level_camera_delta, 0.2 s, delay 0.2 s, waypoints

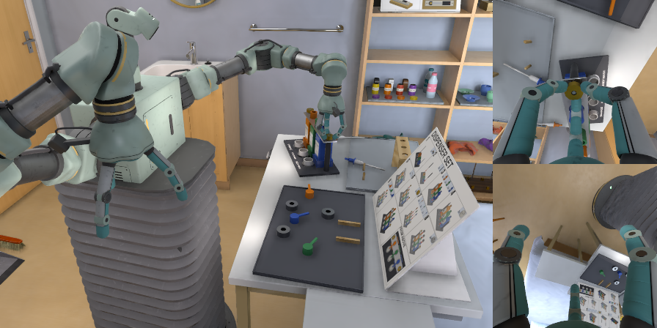R -199 362 560, 0 100 0, 30 0 95, 142, tips 0 -82 147, 71 41 147, -71 41 147. L 277 580 1299, 0 100 0, -87 0 -50, 22, tips 0 18 146, 18 -11 146, -17 -7 146. Base. Camera 1537, -1 47 88, 100 2 0

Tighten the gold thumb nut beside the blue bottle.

R500500500500500500500t500500500 L502501500500541500487t500501500i501501500m500498500 B500500500
